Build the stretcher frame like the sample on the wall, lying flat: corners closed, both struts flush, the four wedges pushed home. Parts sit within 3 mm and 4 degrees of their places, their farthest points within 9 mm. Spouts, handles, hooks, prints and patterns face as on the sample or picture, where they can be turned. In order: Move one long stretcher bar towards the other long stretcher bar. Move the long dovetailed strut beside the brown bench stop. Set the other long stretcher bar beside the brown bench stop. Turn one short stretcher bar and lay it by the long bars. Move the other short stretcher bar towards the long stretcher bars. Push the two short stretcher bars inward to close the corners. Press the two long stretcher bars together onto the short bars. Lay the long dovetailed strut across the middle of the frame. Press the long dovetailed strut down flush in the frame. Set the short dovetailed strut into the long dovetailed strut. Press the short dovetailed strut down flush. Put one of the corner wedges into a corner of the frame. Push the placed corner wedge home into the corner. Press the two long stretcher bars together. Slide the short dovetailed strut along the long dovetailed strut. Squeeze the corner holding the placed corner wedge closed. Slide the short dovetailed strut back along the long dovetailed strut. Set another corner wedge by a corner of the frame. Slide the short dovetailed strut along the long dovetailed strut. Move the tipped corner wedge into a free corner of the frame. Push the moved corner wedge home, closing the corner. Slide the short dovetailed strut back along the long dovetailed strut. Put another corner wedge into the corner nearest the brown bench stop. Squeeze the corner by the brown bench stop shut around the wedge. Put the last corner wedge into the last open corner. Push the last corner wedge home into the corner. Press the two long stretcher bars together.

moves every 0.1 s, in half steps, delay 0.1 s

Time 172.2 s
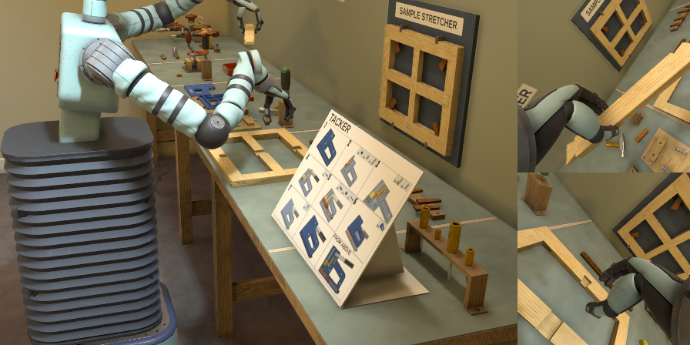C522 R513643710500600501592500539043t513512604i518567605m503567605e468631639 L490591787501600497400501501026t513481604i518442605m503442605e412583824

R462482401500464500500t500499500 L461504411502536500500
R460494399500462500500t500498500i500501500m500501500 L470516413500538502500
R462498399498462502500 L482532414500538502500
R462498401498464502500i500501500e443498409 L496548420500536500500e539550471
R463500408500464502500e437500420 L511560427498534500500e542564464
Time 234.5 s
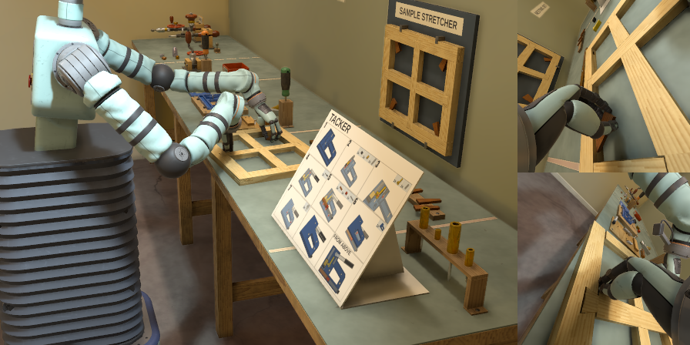C522 R475672709500600500497500600000t512547601i520544606m503542605e444645624 L508673747512599512428500569014t515474604i520448605m503447605e416628773

hold
Rt498493502 Lt497487495i497509497
R495498493t500504498i498488495m501495498 L499496510
Rt502513492i497481491m501492496 L494496513t498487496i498508498
R495498493t502517490i495479490m501491495 Lt499486496i498509497m501506498
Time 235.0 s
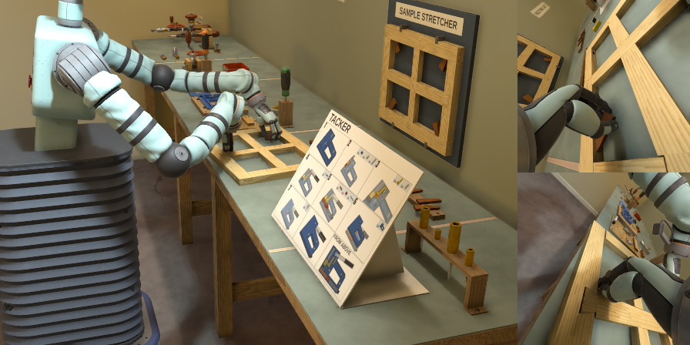C522 R475672709501600500497500600000t512546600i522543606m503542605e444645624 L508673747512599512428501569014t516473604i519447605m503447605e416628773

Ri495481490m501492495 Lt499484495i498511497
Ri499480489
Lt498487496i498510497
Rt505513492i499481490 Lt497489496i498509497
Rt506513492i498481490 Lt497491497i498507498m500505498
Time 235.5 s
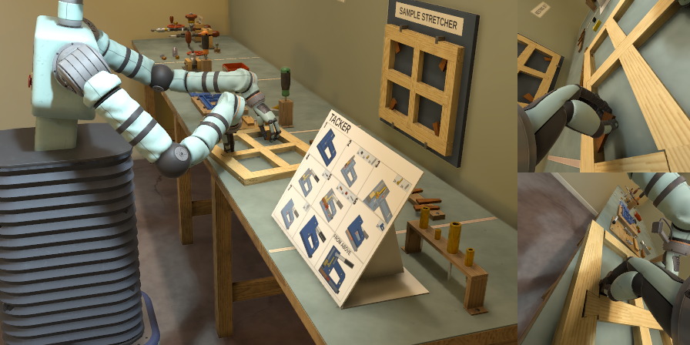C522 R475672709500600500497500600000t510550598i517540605m502541605e444645624 L507673748512599512428500569014t516473604i519447606m503446606e415628774

Rt505512493i499482490 Lt497492497
Rt503505498i500487493m502495497
Rt502497503i501492496m502497499 Lt497490497
Rt501490506i503498498m502500500 Lt497489497i498508497
Rt501489505i503498497 Lt498487496i498509497m501505498
Lt498486496
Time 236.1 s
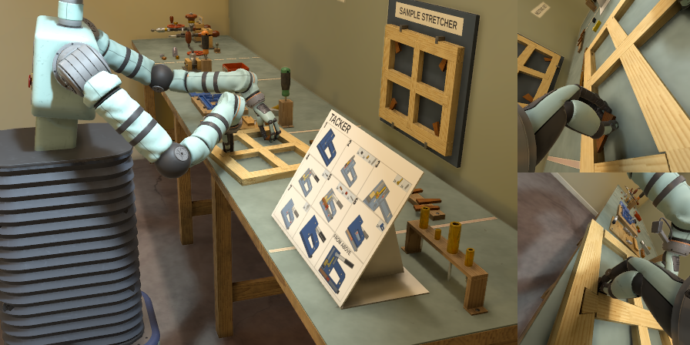C522 R475672709500600500497500600000t512549601i521542605m503542606e444645624 L507673748512599512428500569014t516473604i519447605m503447605e415628774

Rt498491503 Lt498486495i498510497m500506498
hold
R491496493 L502496510
R490496488 L502496514
R488498484t497491504 L504494517
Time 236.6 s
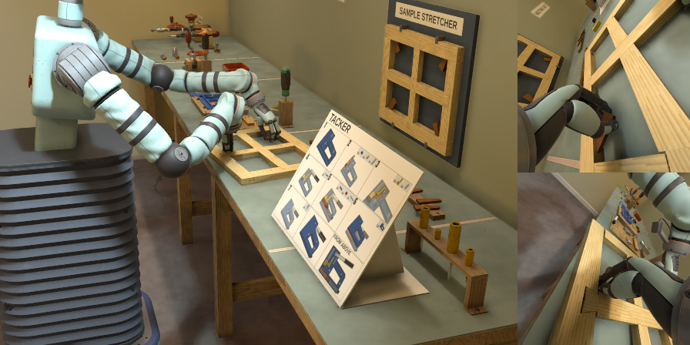C522 R475672709501600500497500600000t513549601i521544604m503543606e444645624 L507673748512599512428501569014t516473604i519447605m503447605e415628774

R487498480i500495498 L505494519
L505496523
R488498488t498495501i499489496m500493497 L506496525t496488496i497511496m501504498
Rt500505496i497482493m501489495 L506496525
Rt501513490i495476489m501485492
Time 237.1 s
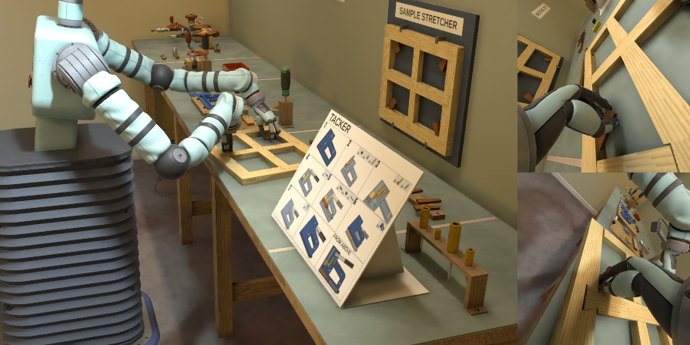C522 R475672707501600501498499600000t513550601i522546605m503546607e443645622 L507672750512599512428501570016t520473604i521440606m504449604e415628774

R493498493t503514490m501487493 Lt496482494i498517496m499503499
Ri501478489 Lt497477491i499519494m499505498
Ri500478489 Lt497476490m499506498
Lt496479492i500518494m499505498
Lt495481492i500517494m499504498
Rt504514491i498478490 Lt495483493i500515495
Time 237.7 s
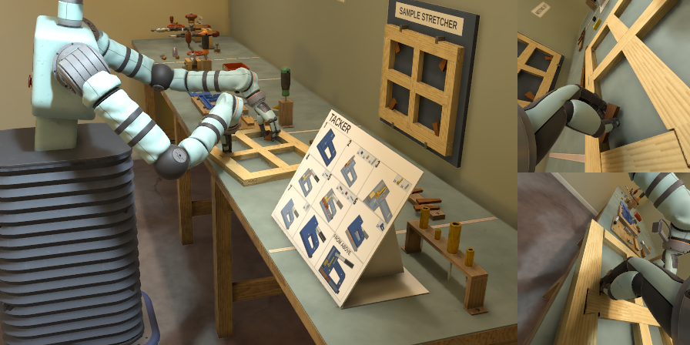C522 R474672707500600500497500600000t511550599i517543605m503544606e443645621 L508672751513598512428501570013t520472604i518443606m505450604e415627775

Rt503510494i499481492m501490495 Lt494485495i499514496m499503499
Rt501503498i499486495m500493497 Lt494486495i499513496m498502499
Rt500496501i501492497m499496498
Rt499492502i502495498m499498499 Lt494487496
R496496497 L499496504t495486496i499514496
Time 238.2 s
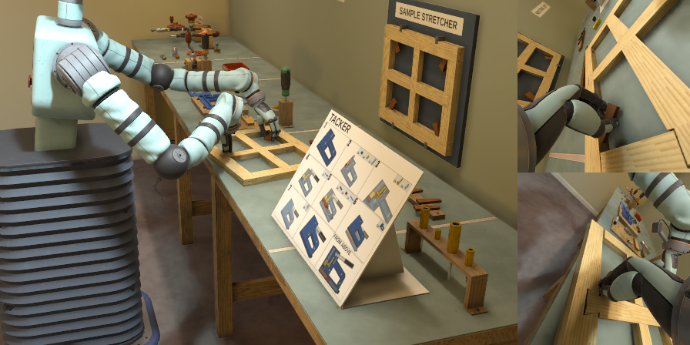C522 R474672707500600500497500600000t511547600i518544606m502544606e443645621 L508673751513598512428500570013t520472604i518443606m505450604e415627775

R498490502t500501499i499489496m501495497 L496496497t495485494i499515495m499503499
R499476504t502511494i498483493m501491496 L491492491
R500458502t503517490i496481490m502490494 L491484491
R498448500i497483491m502491495e518484505 L493470493t497484495
R498454500 L495454493t498482493i501516495m500504498
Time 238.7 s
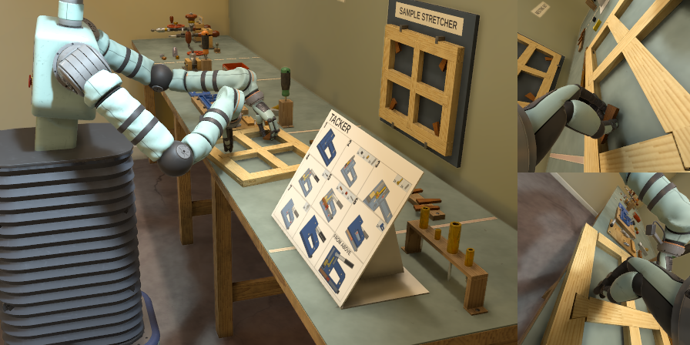C522 R475666707500600500497500600000t511547599i516536603m504542605e446643622 L507671749512598513428500569014t518473604i516444606m504450604e414628775

R498466500i499488493 L495448495t498481493
Rt504517491 L496454497t498482493
L498468500t498482494i500515496m500504499
Rt502515493i499490494m499492496 L498482500t498483494
R498496500t501507497i500495496m498495497 Li499514496
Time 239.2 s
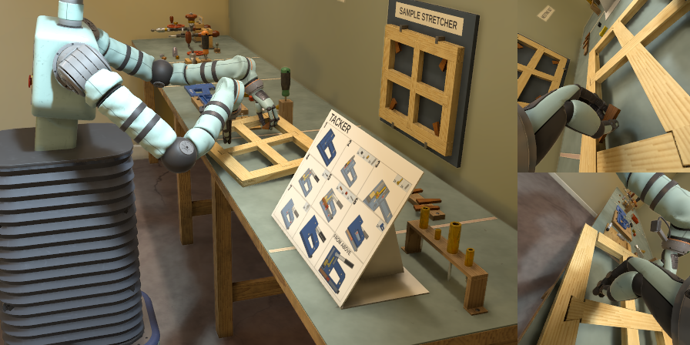C522 R475661707500600500497500600000t513547600i517535603m505542605e448641622 L506661749512598513427500569014t517473604i518444606m504449604e415625778

Rt500499502i501500498m498498499 Lt499486495i500513496m500503498
Rt501491504i503504500m499500501 Lt498488496i500511497m500502499
Rt501492504i504504501 Lt498490497i500509497
hold
Rt499492503i502502501 Lt499490497
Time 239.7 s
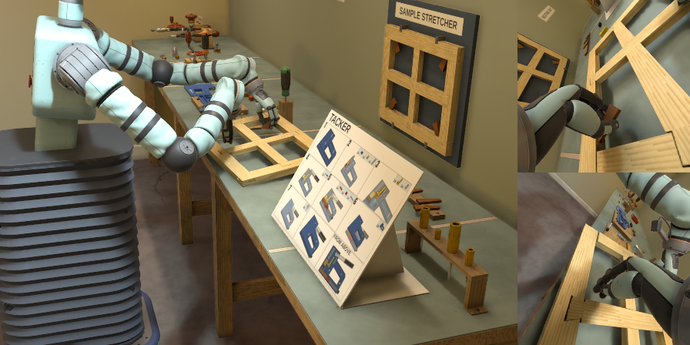C522 R475661707500600500497500600000t511547602i519539602m502542606e448641622 L506661749512598513427500569015t517473604i517444606m504449604e415625778

Rt498489503i502504502 Lt499489496i500510497
Lt500486496i500511497m500503499
Lt500485495i500512497
Rt498493503i501501501m501500500 Lt500483494i500514496m500504498
Lt500484494i500513496
Lt500485495m500504499
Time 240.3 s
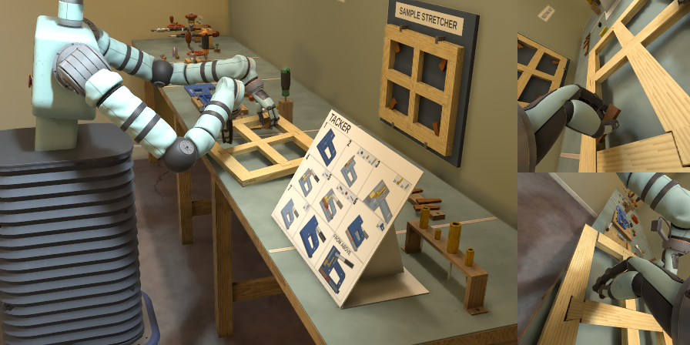C522 R475661707500600500497500600000t512544603i520541603m502541606e448641622 L506661749512598513427500569014t517473604i518444606m504449604e415625778

Rt497491502i501502500m500501500 Lt500486495i499512496m500503499
hold
Lt500487496i499511497
Rt497494502i501501501m499500500
Rt497495502m499500500
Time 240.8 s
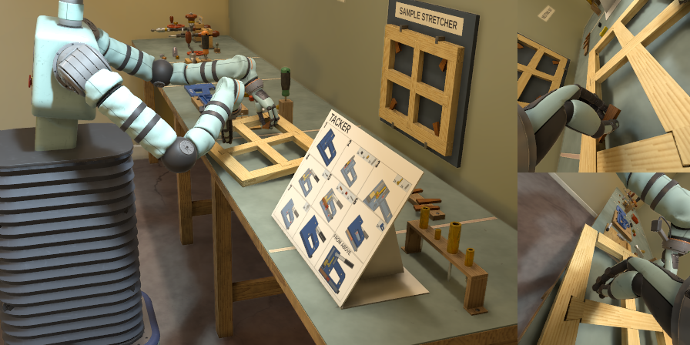C522 R475661707500600500497500600000t512544603i521541603m503541606e448641622 L506661749512598513427500569014t518473604i517444606m504450604e415625778

Rm500501500 Lt500488496
Rt497492502i500502500 Li501510497m500502499
Ri500502500
hold
hold
Rm500501501
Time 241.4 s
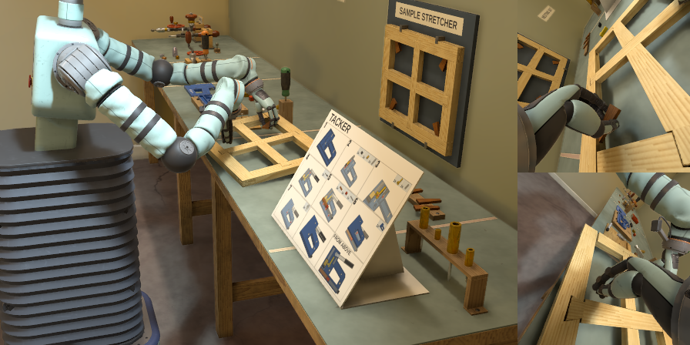C522 R475661707500600500497500600000t512543603i521542604m502541606e448641622 L506661749512598513428500569014t518473604i518444606m504449604e415625778

hold
hold
hold
hold
hold
hold
Lt501487496
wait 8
Rt497492502 L498506500
L498516500
L498520500
L496520501
L496518501
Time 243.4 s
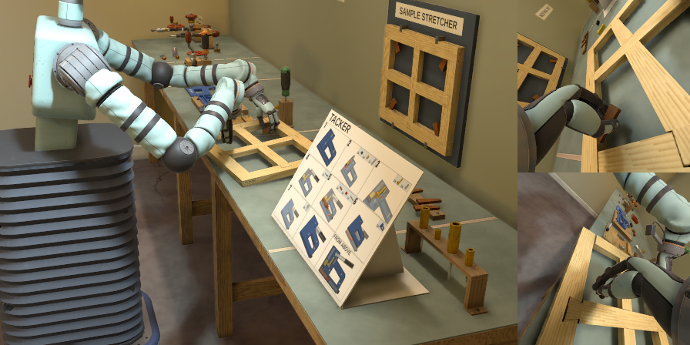C522 R475661707500600500497500600000t512542604i521542604m503541606e448641622 L506666749512598513427500569014t519473604i518444606m504449604e415626777

L498516500
L498512500
L498508500
L498508500
Rm499502501 L496506499
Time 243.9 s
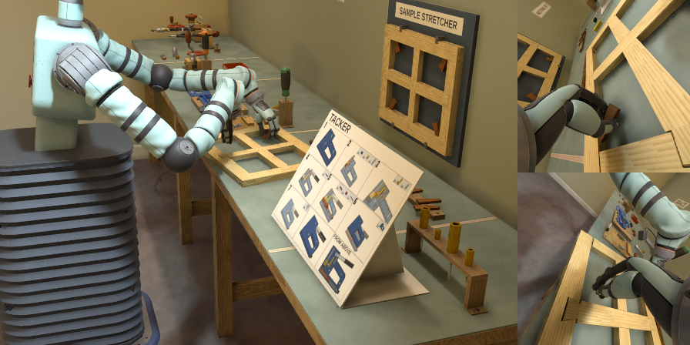C522 R475661707500600500497500600000t512542604i521542604m503541606e448641622 L507671749512598513427500569014t519473604i518444606m504449604e414628776

L496502499
hold
Rt498493501
hold
Rt499496500i499499500m500501500
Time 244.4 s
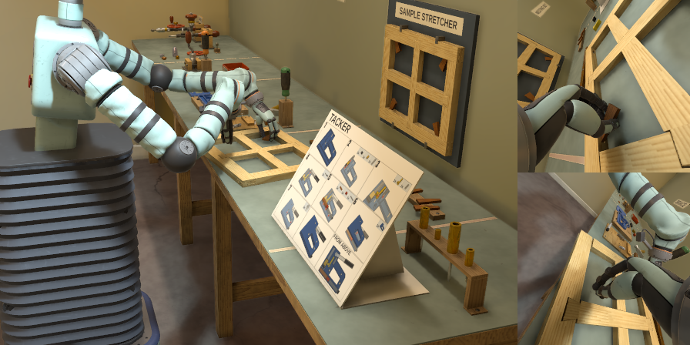C522 R475661707500600500497500600000t511541604i521542604m502542606e448641622 L506672749512598513427500569014t519473604i518444606m504449604e414628775

Rt499497501
Rt499498501i499498500m500500499
hold
Rm500500501
Rt499497501m500500501
Ri500500499
Rt499496501m500501500
Rm500501500
Rt499497500 Lt501490497i499509498
